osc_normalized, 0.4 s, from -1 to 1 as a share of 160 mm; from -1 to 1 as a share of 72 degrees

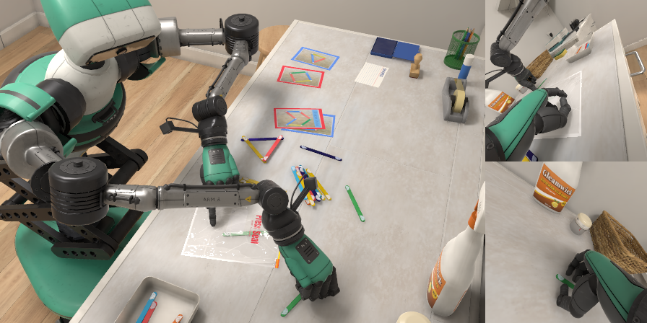R 786 -229 -2, 0 -1 -100, 94 -34 0, 9, tips 18 30 107, 18 64 108, 6 43 74, -10 41 66, -21 39 60. L 520 -104 -6, 13 -20 -97, -55 80 -24, 0, tips 32 -78 94, 29 -110 121, 6 -40 64, -10 -38 58, -22 -38 55. Camera 856 -777 821, -27 68 -68, 92 38 2

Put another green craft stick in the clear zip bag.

[-0.001, -0.001, -0.016, 0.000, 0.000, 0.000, 0.81, 0.000, 0.000, 0.000, 0.000, 0.000, 0.000, 0.000, 0.000, 0.000, 0.000, 0.000, 0.000, 0.000, 0.000, 0.000, 0.000, 0.000, 0.000, 0.000, 0.000, 0.000, 1.00, 0.000, 0.000, 0.000, 0.000, 0.000, 0.000, 0.000, 0.000, 0.000, 0.000, 0.000, 0.000, 0.000, 0.000, 0.000]
